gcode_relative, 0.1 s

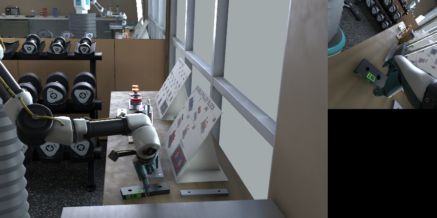R 425 -463 38, 17 -6 -98, 33 94 0, 48, tips 15 4 124, 15 90 126, 6 44 74, -10 40 66, -21 39 59. Base. Camera -214 -1430 661, 57 77 -30, 81 -59 2

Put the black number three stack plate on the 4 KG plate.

G91 G1 X0.6 Y-0.2 Z-5.7 A0.0 B0.0 C0.0 S47.9
